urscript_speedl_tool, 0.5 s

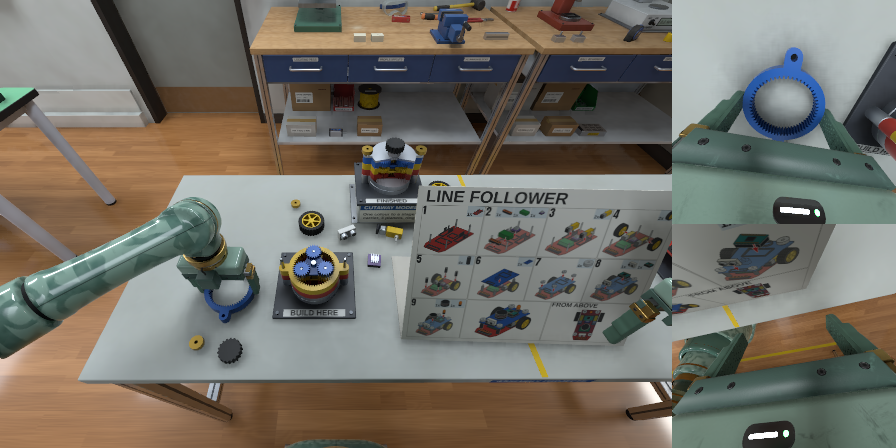R 496 453 154, 0 99 -11, 100 0 1, 110. L -227 549 285, 0 100 1, 100 0 -2, 103. Base. Head 0 50. Camera 568, 0 77 64, 100 0 0

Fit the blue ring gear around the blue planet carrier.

speedl(in_tool([0.000, 0.000, 0.000, 0.00, 0.00, 0.00]), a=5) # right
rq_move(0) # right
speedl(in_tool([0.002, 0.000, -0.040, 0.00, 0.00, 0.00]), a=5) # left
rq_move(40) # left
set_base([0.000, 0.000, 0.000])
set_head([0.00, 0.00])
